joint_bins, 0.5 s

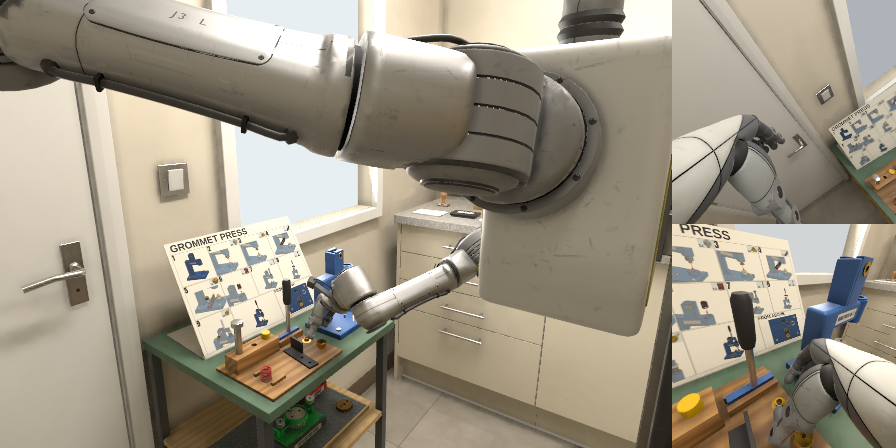R joints 30 30 -68 94 -8 -79 140, 635 -124 819, 41 31 -86, 60 -80 0, 21, tips 15 24 122, 17 77 124, 7 47 80, -11 43 71. L joints 89 64 -37 110 80 -108 61, 617 237 1448, 0 0 -100, -100 0 0, 104, tips 9 10 133, 25 -112 135, 6 -113 135, -11 -113 131. Torso joints 830. Camera -46 585 1342, 62 -75 -24, -77 -63 -1

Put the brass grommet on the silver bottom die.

126 121 126 109 123 140 132 29 128 131 127 128 124 126 128 128 128 128 128 128 128 128 128 128 128 128 128 255 128 128 128 128 128 128 128 128 128 128 128 128 128
